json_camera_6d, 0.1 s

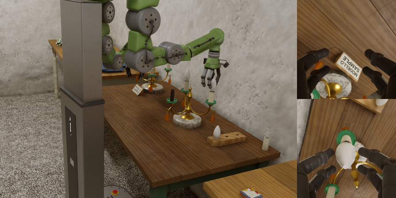R 335 -81 1623, -5 94 34, -64 23 -73, 42, tips 18 -29 146, 18 29 147, -18 29 146, -18 -29 147. L -93 -160 2055, -5 94 34, -93 -17 33, 63, tips 19 40 147, 18 -39 146, -18 -40 147, -18 40 146. Base. Camera 722, 5 -94 -34
{"right": {"position": [0.335, -0.081, 1.623], "rotation": [0.763, 0.261, -0.592, -0.644, 0.230, -0.729], "gripper": 0.042, "thumb": [0.018, -0.029, 0.146], "index": [0.018, 0.029, 0.147], "middle": [-0.018, 0.029, 0.146], "ring": [-0.018, -0.029, 0.147]}, "left": {"position": [-0.093, -0.160, 2.055], "rotation": [-0.372, 0.297, -0.879, -0.927, -0.173, 0.333], "gripper": 0.063, "thumb": [0.019, 0.040, 0.147], "index": [0.018, -0.039, 0.146], "middle": [-0.018, -0.040, 0.147], "ring": [-0.018, 0.040, 0.146]}, "base": [0.000, 0.000, 0.000]}

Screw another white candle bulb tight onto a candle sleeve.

{"right": {"position": [0.332, -0.079, 1.616], "rotation": [0.976, 0.122, -0.180, -0.210, 0.324, -0.922], "gripper": 0.043, "thumb": [0.018, -0.030, 0.146], "index": [0.018, 0.029, 0.147], "middle": [-0.018, 0.029, 0.146], "ring": [-0.018, -0.029, 0.147]}, "left": {"position": [-0.093, -0.161, 2.055], "rotation": [-0.372, 0.297, -0.879, -0.927, -0.174, 0.333], "gripper": 0.064, "thumb": [0.019, 0.039, 0.146], "index": [0.018, -0.040, 0.146], "middle": [-0.018, -0.040, 0.147], "ring": [-0.018, 0.039, 0.147]}, "base": [0.000, 0.000, 0.000]}
